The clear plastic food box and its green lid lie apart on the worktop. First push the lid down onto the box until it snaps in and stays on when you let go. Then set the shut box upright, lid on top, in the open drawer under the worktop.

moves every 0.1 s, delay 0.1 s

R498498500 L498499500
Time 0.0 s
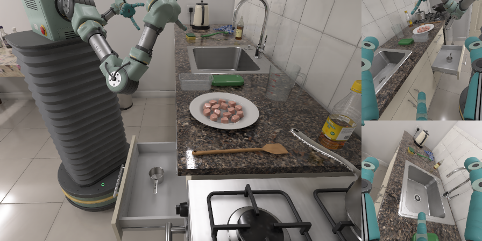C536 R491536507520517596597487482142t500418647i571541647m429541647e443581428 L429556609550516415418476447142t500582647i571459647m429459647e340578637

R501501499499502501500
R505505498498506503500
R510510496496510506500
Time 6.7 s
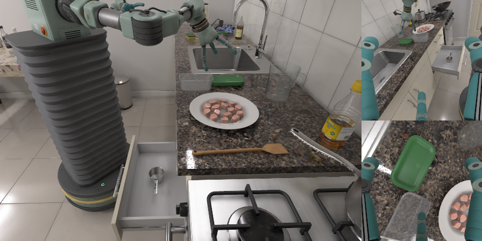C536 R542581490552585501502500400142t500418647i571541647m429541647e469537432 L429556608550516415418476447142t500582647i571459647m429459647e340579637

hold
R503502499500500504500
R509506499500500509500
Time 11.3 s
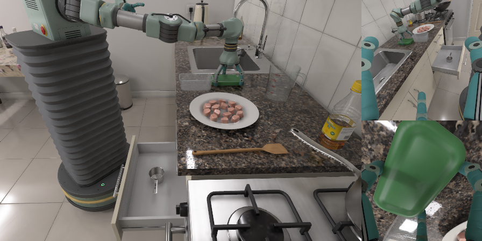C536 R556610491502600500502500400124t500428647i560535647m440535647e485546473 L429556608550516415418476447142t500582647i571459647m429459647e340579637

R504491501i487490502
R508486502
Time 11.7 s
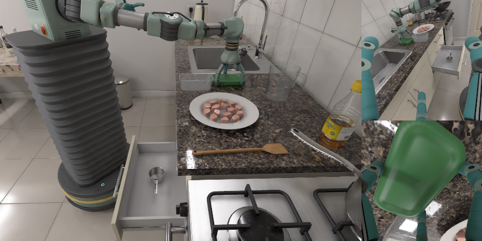C536 R558609490502600500501500400124t500429647i560535647m441535647e486544478 L429556608550516415419476447142t500582647i571459647m429459647e340579637

R499450500
R491458495
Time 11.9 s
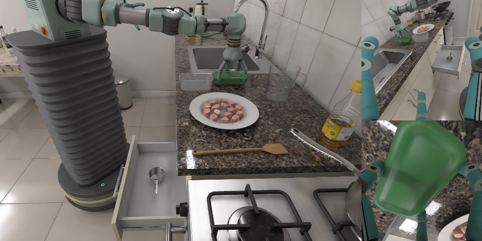C536 R559604491502600500501500400124t500429647i560535647m441535647e487539484 L429556609550516415419476447142t500582647i571459647m429459647e340579637

R485472490
R482480488500500499500
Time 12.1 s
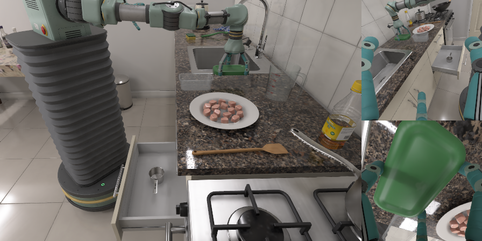C536 R560596491503600500502500400124t500429647i560535647m441535647e487536481 L429556609550516415418476447142t500582647i571459647m429459647e340579637

R481483489
R481484490
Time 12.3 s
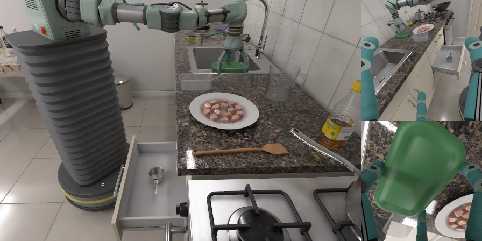C536 R557593489503600500502500400124t500429647i560535647m441535647e486536472 L429556608550516415418476447142t500582647i571459647m429459647e340579637

R474487485500500499500e488496455
R465491478500500498500i487489502m513490502e481498442
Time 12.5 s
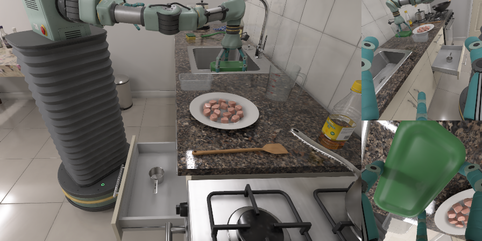C536 R555590487504600500502500400124t500429647i560535647m441535647e485536465 L429556608550516415418476447142t500582647i571459647m429459647e340579637

R455496469500500497500
R447499464501500497500
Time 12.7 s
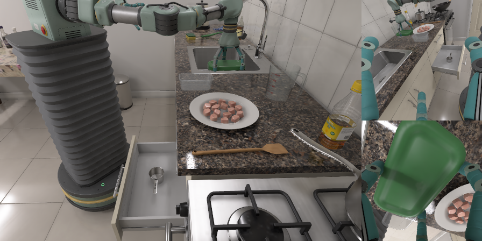C536 R551589485505600500501500400124t500429647i560535647m441535647e483536457 L429556609550516415419476447142t500582647i571459647m429459647e340579637

R445499463501500497500
R449499467501500497500
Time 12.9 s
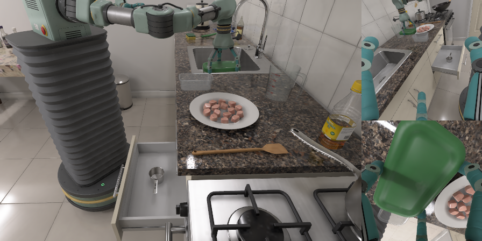C536 R543589480507600500501499400124t500428647i560534647m441534647e477535445 L429556609550516415418476447142t500582647i571459647m429459647e340579637

R457499473
R467500480500500499500
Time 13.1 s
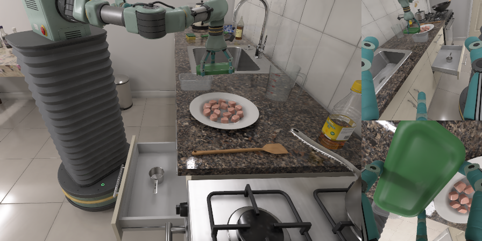C536 R535589474509600500501500400124t500428647i560534647m441534647e471532434 L429556608550516415418476447142t500582647i571459647m429459647e340579637

R477500487
R486500492500500500500
